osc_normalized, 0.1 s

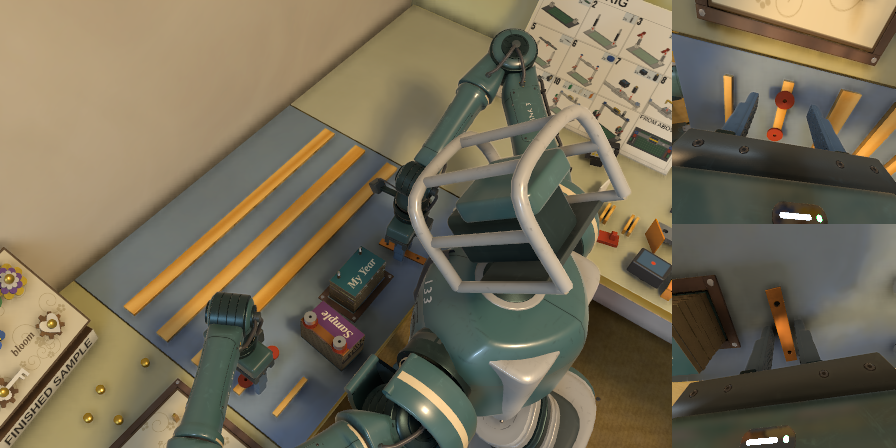R 273 -146 12, 0 0 -100, 14 -99 0, 28. L 331 269 42, 0 0 -100, 100 0 0, 64. Base. Camera -52 549 1055, 36 -50 -79, -79 -61 3

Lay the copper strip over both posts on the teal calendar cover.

[0.000, 0.000, 0.000, 0.000, 0.000, 0.000, 0.72, 0.000, 0.000, 0.000, 0.000, 0.000, 0.000, -0.17, 0.000, 0.000, 0.000]
